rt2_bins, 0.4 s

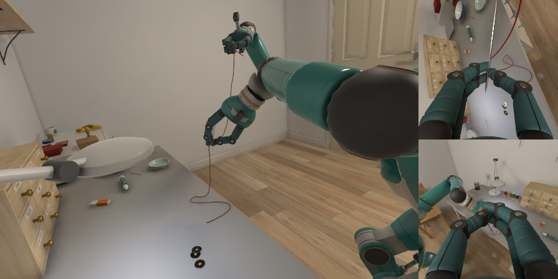R 565 -37 439, 7 96 -26, 100 -7 0, 0, tips 0 3 143, 12 0 145, -12 -2 145. L 609 151 200, 73 -11 -67, -68 -22 -70, 0, tips 0 6 144, 12 -4 147, -12 -5 146. Camera 418 726 395, 31 -90 -30, -95 -29 -13

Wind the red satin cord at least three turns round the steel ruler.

0 183 137 128 130 127 141 255 128 128 128 128 128 128 128 128 128 86 120 129 128 128 128 255 128 128 128 128 128 128 128 128 128
